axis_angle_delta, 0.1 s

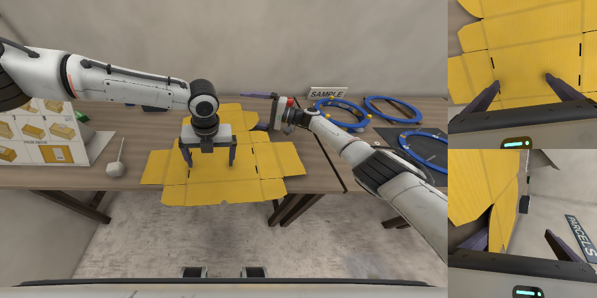R 711 -89 862, 41 90 -12, 5 11 99, 128. L 454 46 818, 9 1 -100, 4 -100 0, 128. Base. Head 0 49. Camera 148 0 1240, 66 0 -75, 0 -100 0

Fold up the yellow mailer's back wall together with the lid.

right position: 0.0 0.0 0.0; rotation: -0.32 0.78 0.54 0.1
left position: 2.3 0.7 -1.3; rotation: 0.00 -1.00 0.00 1.5
